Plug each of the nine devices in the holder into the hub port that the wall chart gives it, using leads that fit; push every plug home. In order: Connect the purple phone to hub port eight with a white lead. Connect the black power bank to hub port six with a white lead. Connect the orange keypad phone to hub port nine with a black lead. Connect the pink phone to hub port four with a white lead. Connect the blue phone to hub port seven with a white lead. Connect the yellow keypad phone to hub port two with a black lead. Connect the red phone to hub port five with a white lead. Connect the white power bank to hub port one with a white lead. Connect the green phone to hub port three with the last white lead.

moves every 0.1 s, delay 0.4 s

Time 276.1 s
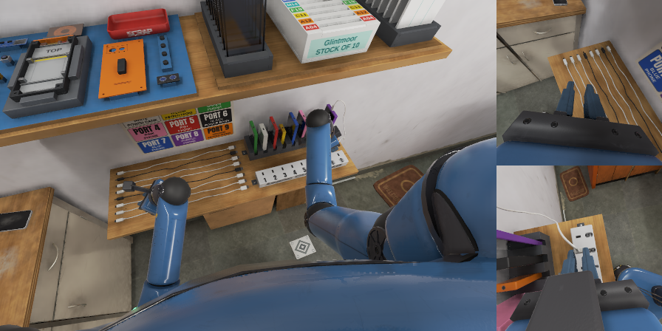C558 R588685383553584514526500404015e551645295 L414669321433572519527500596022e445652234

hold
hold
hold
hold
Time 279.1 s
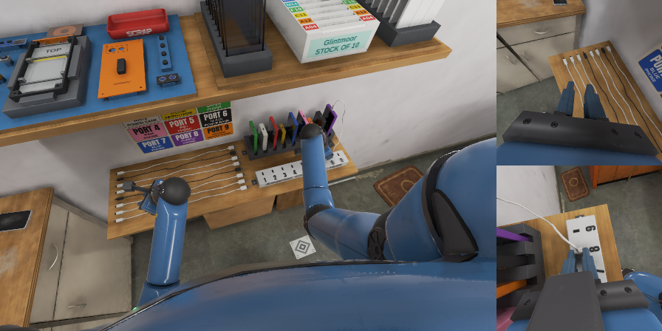C558 R588697383555582515527500404026e550646294 L414669320433572519527500596022e444652234

R498494500
R496489499
R493482497 L499501500
R489474495 L496502499500499501500
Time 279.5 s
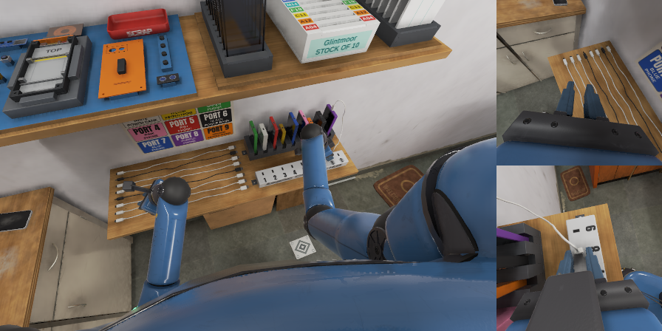C558 R588697383555582516527500404026e550646294 L414669321433572519527500596022e444652234

R486466493 L491504497500497502500
R482462490497498499500 L487506497500495502500
R472463484489489497500 L483508497500494503500
R462467480481480494500 L480509496500493504500
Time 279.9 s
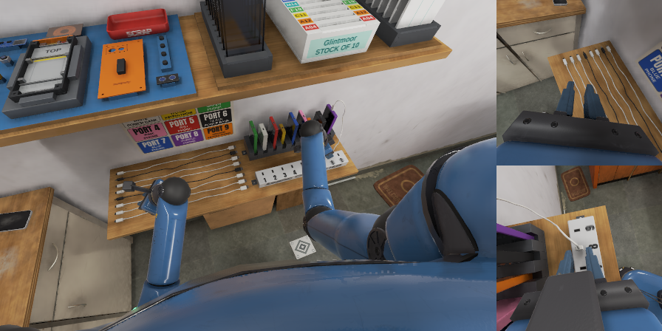C558 R585689382554582516527501404026e549646293 L413669320433572518526500596022e444652234

R459474479478474492500 L481509496500493504500
R460482480478470490500 L482508497500494503500
R462487482480468489500 L484507497500494503500
R464490484482466488500 L486507496500494503500
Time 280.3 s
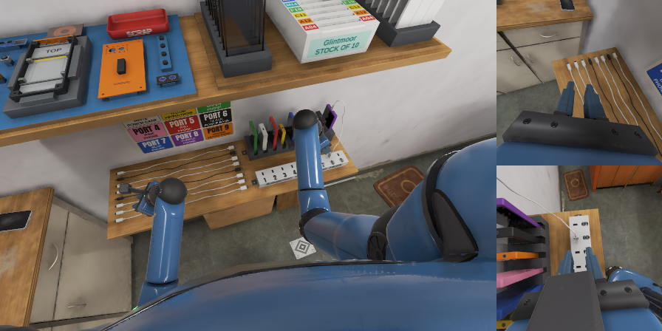C558 R572673376556582513542485411026e545647292 L406673319428568512517501598022e444652235

R465494486482466487500 L487506496500495503500
R466498486482467486503 L486506497500495503505
R466501487481468485500 L486507497500495503500
R466503488480469485500 L486507497500495503500
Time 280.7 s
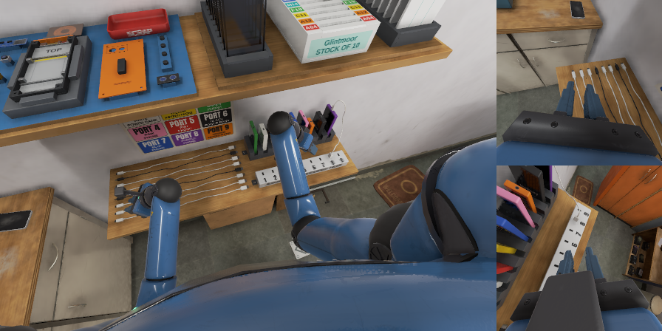C558 R555666368562576518572453449026e541648285 L398676318424565504508502600022e444652236

R466506488479470485500 L485507497500494503500
R467510488478470484500 L485507497500494503500
R467513489477471484500 L485508497500494503500
R467515490477472485500 L485508497500494503500
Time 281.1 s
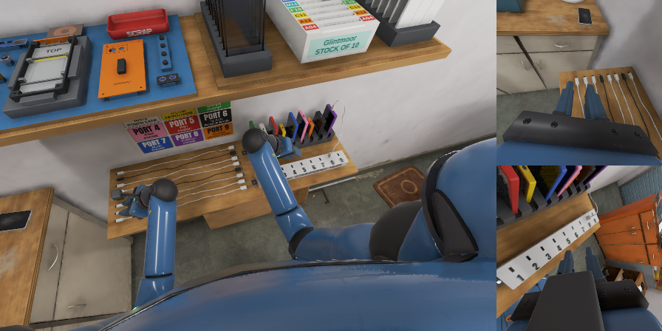C558 R540666362567569529571429505026e538650279 L392679316421561498500502600027e444652238

R466517490476472485500 L484507496500494503500
R466519490475473484500 L484508496500495503500
R467521490474474484500 L484509497500494503500
R467523490474475485500 L484509497500494503500
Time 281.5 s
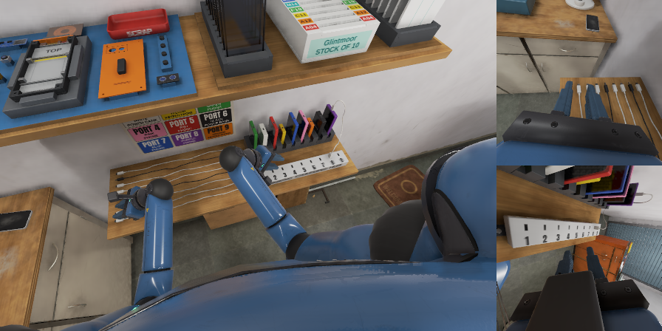C558 R525671357568564537538427556029e535650276 L385683315419557491490502599027e443651241

R468524491475477486500 L486510498500495503500
R472523491477481487500 L488511499501495503500
R476523492479486489500 L491512500501495503500
R480523494482491490500 L494514501500497502500
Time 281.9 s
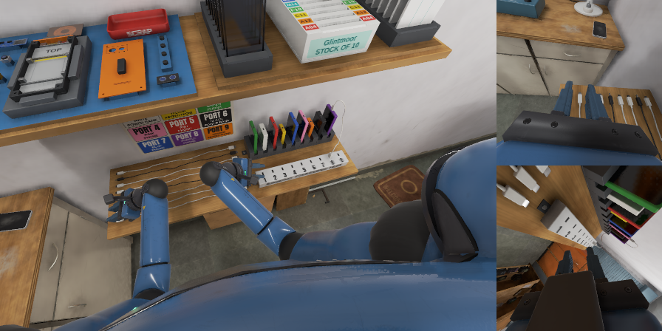C558 R509681353568562540492453588029e530649277 L377687314417554483481501598027e442651245

R486523498487499491500 L499515503500498501500
R492523500491506492500 L503517505
R496518500494507494500 L504515506
R498512500497505496500 L503510504
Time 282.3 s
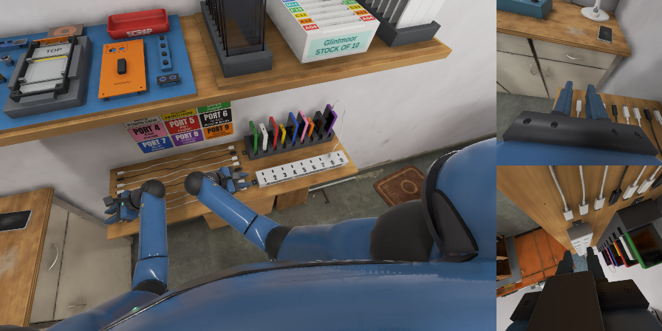C558 R498691349571561535465487593029e520645282 L373693314416550478474500597027e440650250

R500507500 L502505501
hold
L501500499
hold
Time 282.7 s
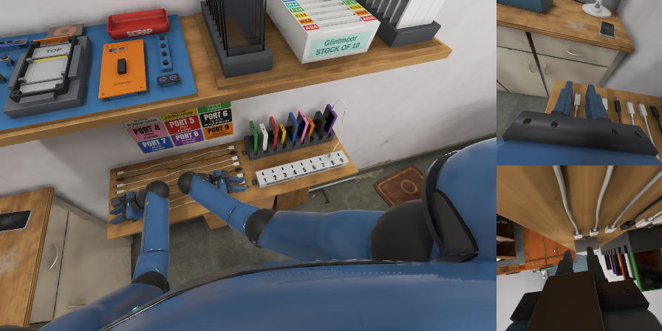C558 R496699349580556523473500596029e509637291 L375699315416550477473500596027e440649253

R500500500500500500494 L500500500500500500492
R499501501 L500501501
R499503501 L500503501
R499505501 L500506501
